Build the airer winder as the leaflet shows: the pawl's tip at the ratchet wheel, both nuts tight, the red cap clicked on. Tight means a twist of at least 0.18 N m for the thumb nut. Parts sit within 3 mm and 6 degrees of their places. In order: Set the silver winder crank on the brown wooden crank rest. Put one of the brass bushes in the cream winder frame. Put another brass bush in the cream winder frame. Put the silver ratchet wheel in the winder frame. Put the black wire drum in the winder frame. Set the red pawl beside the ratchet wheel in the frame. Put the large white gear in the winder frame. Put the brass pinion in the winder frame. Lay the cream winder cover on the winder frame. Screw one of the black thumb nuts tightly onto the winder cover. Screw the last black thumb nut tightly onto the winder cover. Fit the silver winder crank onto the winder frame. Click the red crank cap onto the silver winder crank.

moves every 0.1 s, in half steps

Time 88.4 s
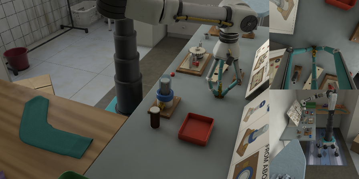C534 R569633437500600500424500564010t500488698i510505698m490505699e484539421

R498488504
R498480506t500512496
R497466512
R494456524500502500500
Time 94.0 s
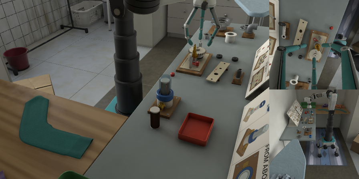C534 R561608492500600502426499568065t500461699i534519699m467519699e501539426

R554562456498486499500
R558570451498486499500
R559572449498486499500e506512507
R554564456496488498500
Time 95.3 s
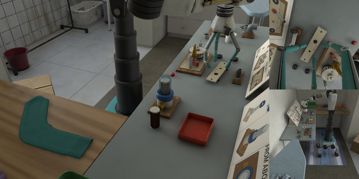C534 R577627478500600499418501558065t500461699i534519699m467519699e504543429

R498520504
R499530506
R500534504
R498530504
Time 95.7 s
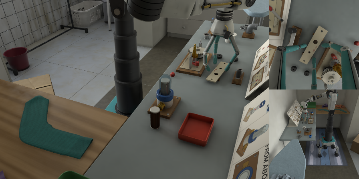C534 R577631479500600500418500558065t500461699i534519699m467519699e504545429

R499524502500500500500
R499514502
R499506502
hold
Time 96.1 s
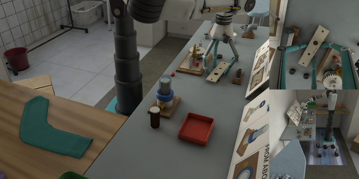C534 R577634479500600500418500558065t500461699i534519699m467519699e504546430

hold
hold
Rt500505500i496498500m504498500
hold
Rt500505500
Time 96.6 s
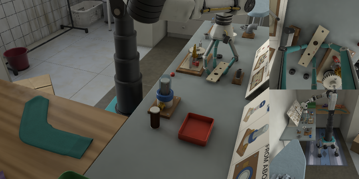C534 R577634478500600500418500558058t500465699i531518699m470517699e504546430

Rt500505500i496498500m504498500
hold
Rt500499500i496498500m504498500
Ri501500500m503497500
Rm503497500
Rt500501500i500499500m500499500
Rt500506499i493496499m505497499
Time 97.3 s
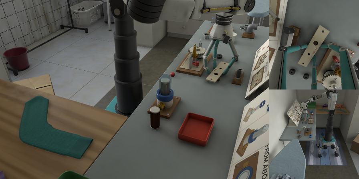C534 R577634478500600500418500558053t500465699i529517699m474516699e504546430

Rt500511498i488493498m510494498
Rt500511498i488493498m511493497
R498494504t500512498i492492498m509492497
R498486504t500513498i496492499m505492498
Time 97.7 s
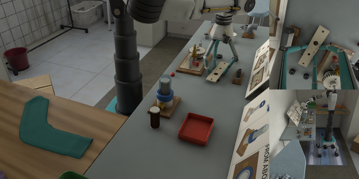C534 R577634478500600500418500558043t500467699i521515698m480515698e504546430

R498474506t500511498m504491499
R494462508500498500500i497491499
R487450516i497491498m503490498
R480440526500496500500
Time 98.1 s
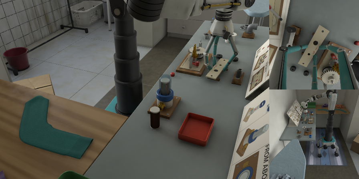C534 R576630479500600500418500557043t500466699i521514699m480514699e504545429

R470430539500494500500
R460424552500492500500i499491498m502491498
R451420562499490502500
R445418568499488502500
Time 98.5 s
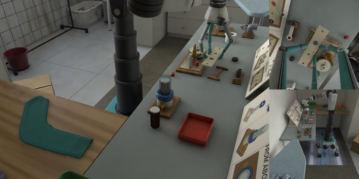C534 R571618486500600500416501554043t500465699i522513698m480514698e504541428

R445418568499488502500i499492499m501491499
R448424565502488501500
R454434556502490501500
R461444549
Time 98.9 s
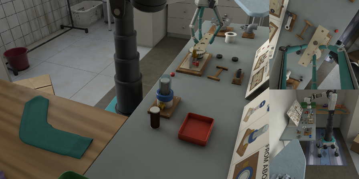C534 R562606497501600500413500548044t500465699i522513698m480514699e506538428

R467462540499494502500
R471480536499494502500
R479502528
R485522520
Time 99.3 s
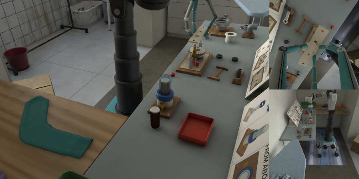C534 R558602502500600500411500546044t500465699i522513698m480514699e509537429

R491532511
R495530507
R498522506
R498512504
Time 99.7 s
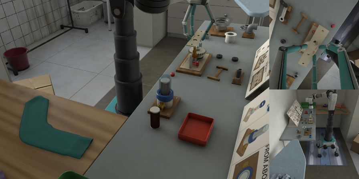C534 R557607503500600500411500545044t500465699i522513698m480514699e509540430

hold
hold
hold
R501506503501500498500e492496494
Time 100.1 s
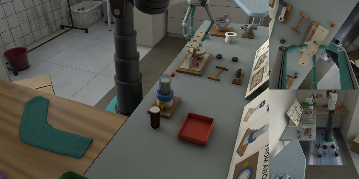C534 R557608503500600500411500545044t500465699i522513698m480514699e508540430

R502518501
R502528501
R501534503
R501532503
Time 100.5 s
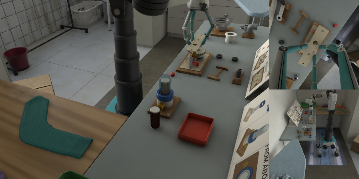C534 R557612503500600501411500545044t500465699i522513698m480514699e507541430

R498526504
R498520504
R498516504
R499516502
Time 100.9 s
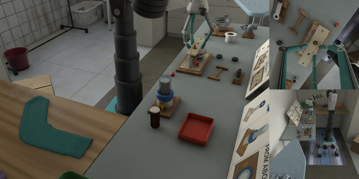C534 R557616503500600501411500545044t500465699i522513698m480514699e507543430

R499518502
R500518500
R500516500
hold
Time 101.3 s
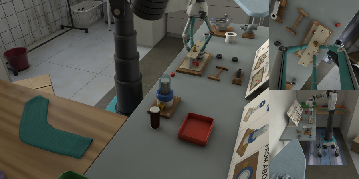C534 R557619503500600501411500545044t500465699i522513698m479513699e506545430

hold
hold
hold
R501500503t500506499i500496500m501495500
Rt500499500i500499500m500499500
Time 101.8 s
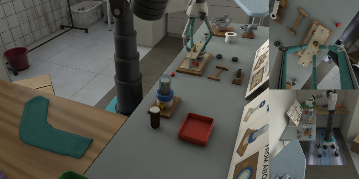C534 R557620503500600501411500545044t500465699i522514699m479514699e506545430

Ri501500500m499500500
Rt500498500i502500500m498500500
Rt500498500i503501500m497501500
R499498502t500497500i503501500m497501500
Rt500499500i503500500m497500500
Rt500501500
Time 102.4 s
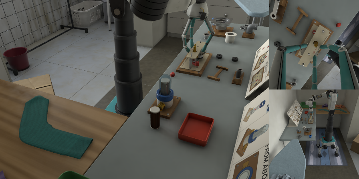C534 R557620503500600501411500545052t500462699i526516699m476516699e506545430

R499490502t500503500
R499476502i499500500
R499456502i499500500
R498434504
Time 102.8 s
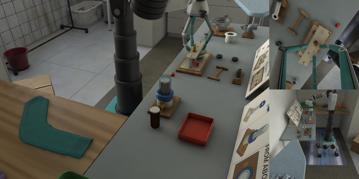C534 R558617503501600501411500545051t500464699i526516699m475516699e506544430

R503424503500496500500i503501500m496502500
R511424505500490500500i504502500m495502500
R526444505500478500500
R544470504500462500500i503501501
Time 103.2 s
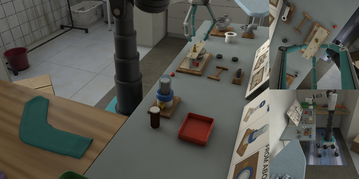C534 R559606503501600501409500541056t500464699i529517699m471517699e509539430

R566500504499444502500
R585524504500426500500
R606544507498410499500m499500500
R624558506498394499500
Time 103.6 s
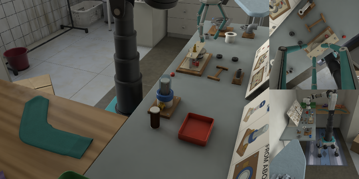C534 R572608503500600501400500506058t500464699i531518700m470518699e516538434

R633562505499386497500
R633562505499386497500
R619554506499398497500
R601546504499412497500
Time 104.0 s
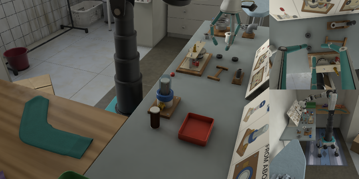C534 R593618504499600500415499447058t500464699i531518700m470518699e528540444

R578536506499432497500
R556526502499450497500
R536516503500468496500
R519506502499482497500
